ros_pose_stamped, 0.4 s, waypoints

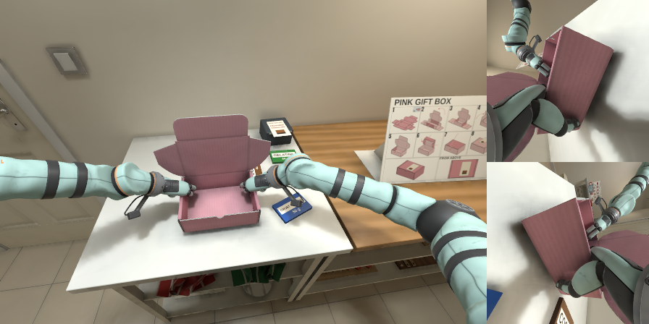R 534 -106 901, 50 6 -87, 1 100 7, 5, tips 14 29 104, 18 46 104, 3 47 105. L 544 100 905, 49 -8 -87, 8 100 -5, 5, tips 13 -28 104, 18 -45 105, 3 -46 105. Base. Head -8 38. Camera 133 -20 1410, 72 -11 -68, -14 -99 1
right_pose: {position: {x: 0.5342, y: -0.1064, z: 0.9015}, orientation: {x: 0.014, y: 0.966, z: 0.032, w: 0.256}}
right_gripper: {position: 0.0050}
right_thumb: {thumb_x: 0.0135, thumb_y: 0.0292, thumb_z: 0.1038}
right_index: {index_x: 0.0180, index_y: 0.0463, index_z: 0.1045}
right_middle: {middle_x: 0.0033, middle_y: 0.0475, middle_z: 0.1045}
left_pose: {position: {x: 0.5439, y: 0.1003, z: 0.9047}, orientation: {x: 0.030, y: 0.965, z: -0.036, w: 0.257}}
left_gripper: {position: 0.0049}
left_thumb: {thumb_x: 0.0130, thumb_y: -0.0280, thumb_z: 0.1038}
left_index: {index_x: 0.0180, index_y: -0.0453, index_z: 0.1050}
left_middle: {middle_x: 0.0031, middle_y: -0.0456, middle_z: 0.1046}
base: {forward: 0.0000, left: 0.0000, turn_left: 0.000}
head: {pan: -0.141, tilt: 0.657}

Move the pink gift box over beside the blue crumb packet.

right_pose: {position: {x: 0.5314, y: -0.1020, z: 0.9038}, orientation: {x: 0.013, y: 0.966, z: 0.030, w: 0.258}}
right_gripper: {position: 0.0000}
right_thumb: {thumb_x: 0.0136, thumb_y: 0.0398, thumb_z: 0.1006}
right_index: {index_x: 0.0173, index_y: 0.0391, index_z: 0.1016}
right_middle: {middle_x: 0.0035, middle_y: 0.0443, middle_z: 0.1033}
left_pose: {position: {x: 0.5412, y: 0.1050, z: 0.9058}, orientation: {x: 0.030, y: 0.965, z: -0.038, w: 0.259}}
left_gripper: {position: 0.0000}
left_thumb: {thumb_x: 0.0139, thumb_y: -0.0399, thumb_z: 0.0998}
left_index: {index_x: 0.0171, index_y: -0.0369, index_z: 0.1014}
left_middle: {middle_x: 0.0033, middle_y: -0.0433, middle_z: 0.1037}
base: {forward: -0.0006, left: 0.0008, turn_left: 0.000}
